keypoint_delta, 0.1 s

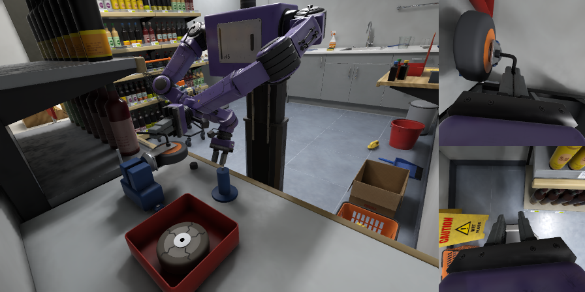R -50 506 800, -29 87 -41, -86 -4 52, 28. L -197 224 551, -41 0 -91, 0 -100 0, 6. Base. Camera 1252, -4 45 89, 100 8 0

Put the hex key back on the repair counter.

R500500500 L500499500500506500500494500 B500500500
